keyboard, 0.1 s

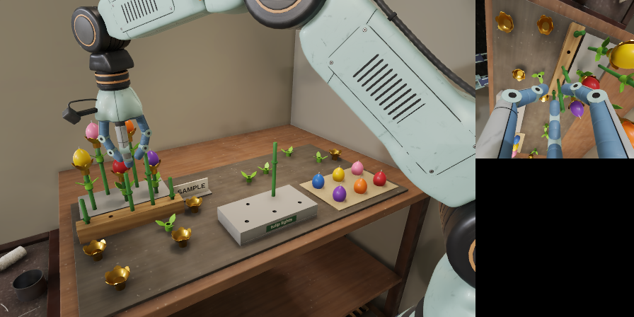R -238 255 584, 0 100 5, -29 -5 95, 24, tips 0 -20 147, 18 10 146, -17 10 146. Base. Camera 452, -1 41 91, 100 2 0

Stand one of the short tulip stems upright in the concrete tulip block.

> a21 f5 s5 e1 j1
